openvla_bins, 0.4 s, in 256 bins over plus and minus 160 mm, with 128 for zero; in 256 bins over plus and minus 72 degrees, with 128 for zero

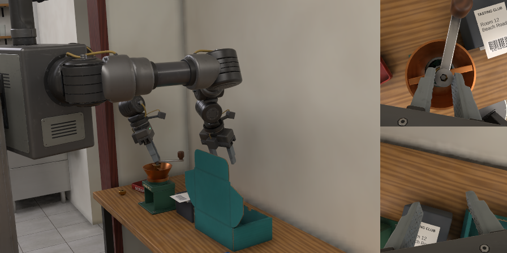R 118 112 1742, 28 81 52, 82 8 -57, 60. L -125 113 1836, 40 90 17, -3 20 -98, 24. Base. Camera 664, -4 -98 -20

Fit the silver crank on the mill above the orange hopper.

128 128 128 128 128 128 140 128 136 130 128 128 128 0 128 128 128
